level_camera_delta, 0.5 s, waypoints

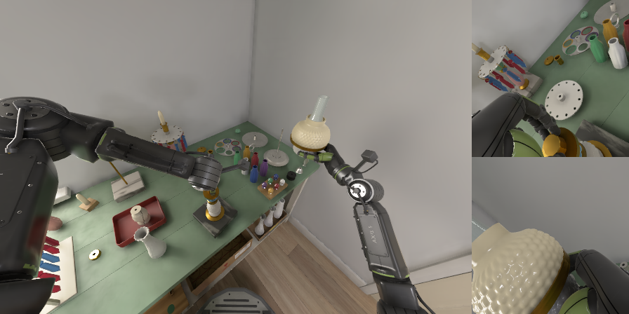R 257 375 452, -82 11 57, 57 0 82, 72, tips 15 5 124, 24 91 126, 6 93 125, -10 43 56, -22 41 51. L -89 462 332, 0 100 -1, 34 -1 -94, 21, tips 16 -28 125, 23 -63 125, 6 -65 125, -10 -40 61, -21 -40 55. Base. Head 1 43. Camera 665, 0 68 73, 100 0 0

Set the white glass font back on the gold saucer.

R500498500500500500485t505555483i497469497m501469493r499499500l500500500 L499500499501612499485t500484496i499506499m500507498r500499496l500499497 B500500500 E500500
